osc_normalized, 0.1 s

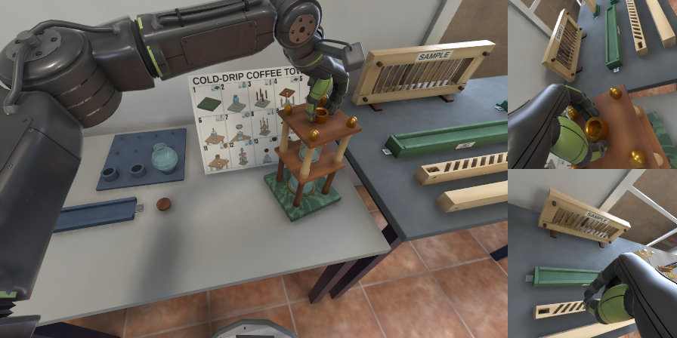R 522 -481 1093, -1 0 -100, 94 -35 -1, 0, tips 14 41 123, 17 52 125, 7 44 68, -10 41 61, -22 40 55. L 525 -135 1008, 1 1 -100, -60 80 0, 37, tips 15 -21 124, 24 -72 125, 6 -73 126, -10 -43 56, -22 -42 51. Base. Camera 101 -1 1304, 66 2 -75, 2 -100 0

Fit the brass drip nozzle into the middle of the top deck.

[0.000, 0.000, 0.000, 0.000, 0.000, 0.000, 1.00, 0.000, 0.000, 0.000, 0.000, 0.000, 0.000, 0.000, 0.000, 0.000, 0.000, 0.000, 0.000, 0.000, 0.000, 0.000, -0.001, 0.016, 0.075, 0.001, -0.006, 0.007, 0.02, 0.000, 0.000, 0.000, 0.000, 0.000, 0.000, 0.000, 0.000, 0.000, 0.000, 0.002, 0.013, 0.003, 0.004, 0.009, 0.000, 0.000, 0.000]
